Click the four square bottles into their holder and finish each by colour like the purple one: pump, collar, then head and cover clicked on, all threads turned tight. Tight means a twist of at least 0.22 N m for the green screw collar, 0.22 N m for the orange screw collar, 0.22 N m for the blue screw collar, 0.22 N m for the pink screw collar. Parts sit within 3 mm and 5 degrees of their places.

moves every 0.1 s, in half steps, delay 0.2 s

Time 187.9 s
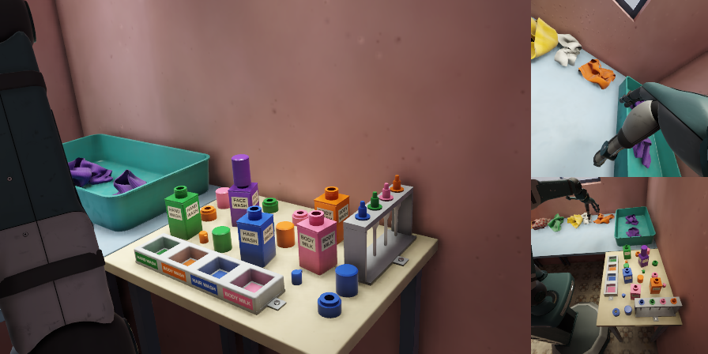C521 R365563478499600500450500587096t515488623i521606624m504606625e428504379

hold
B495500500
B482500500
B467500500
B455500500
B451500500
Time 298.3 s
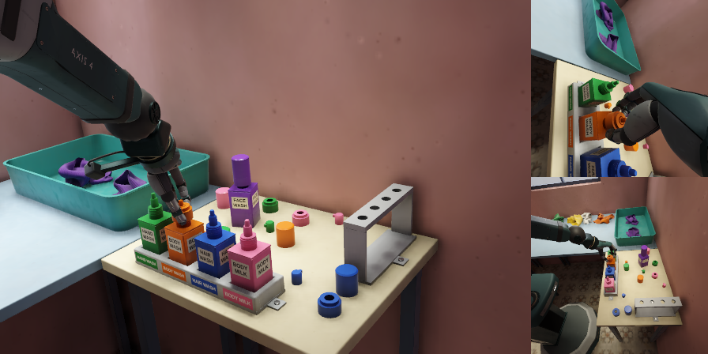C521 R456588448517599501500500600030t514525625i524570626m506570625e433496341

R510502492526586560500
R507504490539582558500
R505506489547570552500
R504504491532542532500
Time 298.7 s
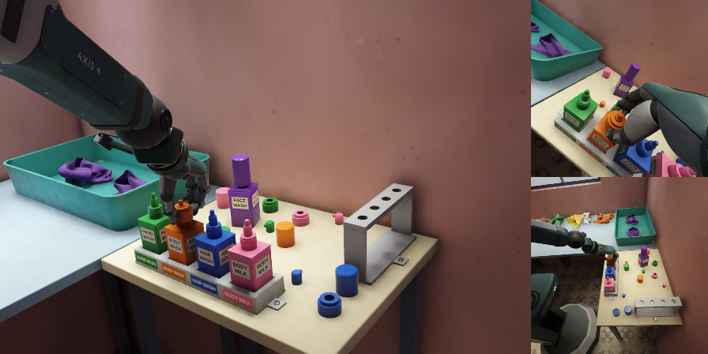C521 R456588447476595519561500580030t514525624i524569625m506570625e434496339

R502500497511514512500
R499500502
hold
hold
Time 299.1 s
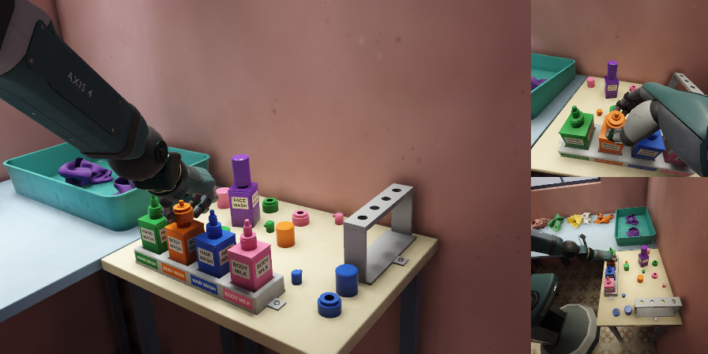C521 R457588447466584543579500561030t514524624i524569625m506569624e433495335

hold
hold
R497500501
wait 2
R499500502498498499500t502508499i499496500m500497500
R498498503491490492500t501500500i500500499m500499500
R495496508474462471500t500498500i500502500m500502500
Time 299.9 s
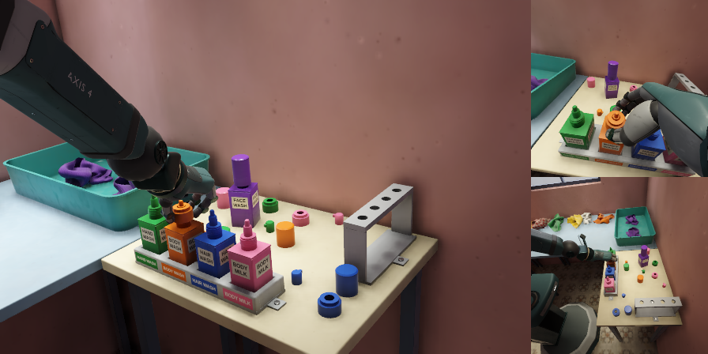C521 R456588447467584542579500562030t514524624i524569625m506570624e433495335

R491496513459432450500t499497500i500504500m500504500
R490496512460416441500
R488496507471410438500i500502500
R487498501483408434500t500498500m500499500
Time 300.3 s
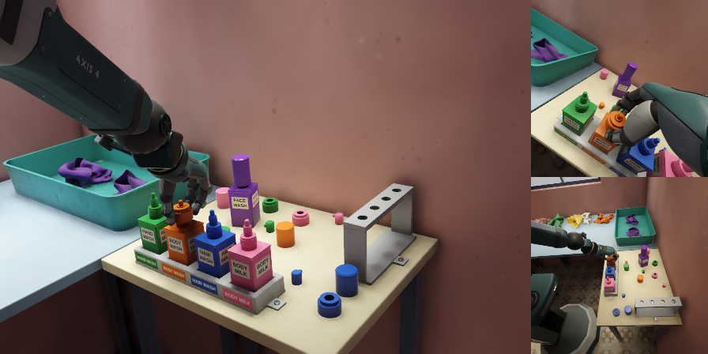C521 R456588448482598513552499586036t514521625i524572626m506572625e434496339

R487502499494408432500m500499500
R487504494508412429500t501499500m500500501
R488504492517422430500
R493502493513454454500
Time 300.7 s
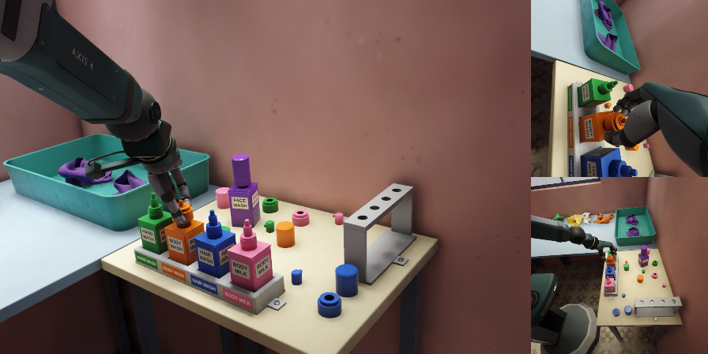C521 R455588448528596505484499599038t514520625i524574626m506573625e433496341

R497502498506484483500
hold
hold
hold
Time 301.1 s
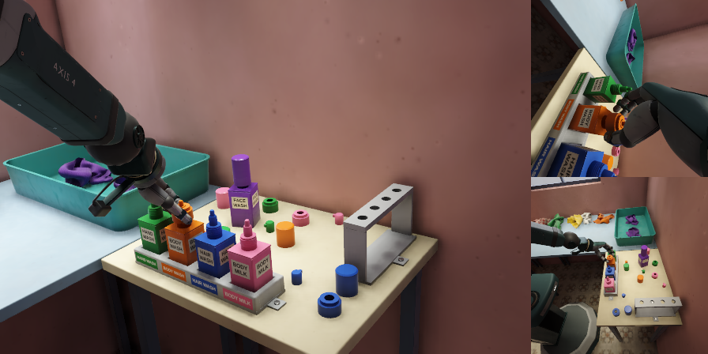C521 R455588447549583524456500590039t515520625i524574626m506573626e432496336

hold
hold
R501500498
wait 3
R500500500499502502500t500506500i500494500m500494500
R500498500497504505500
R503498502494512513500t500506500i500494500m500494500
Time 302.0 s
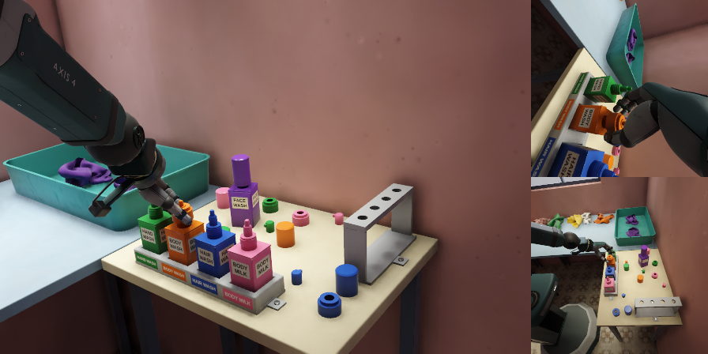C521 R455588447549584524457500590038t515520625i524574626m506573626e432496336

R505498503491526525500t500503499i499499499m500498499
R508496505488548545500t501508498i499497499m500497498
R510496507488570559500t502513497i499495499m500495498
R511498505496582564500t502515497i499493499m500493498
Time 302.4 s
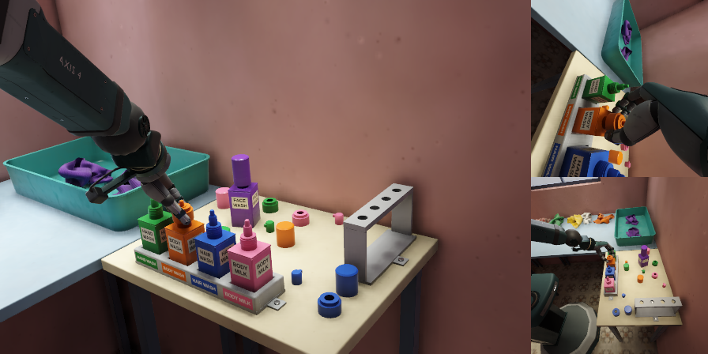C521 R455588447538591513471499596032t514522625i524569625m506569626e432496338

R512500500506586564500
R510500495518586561500i499493498
R510502492527586558500
R507504490539580558500
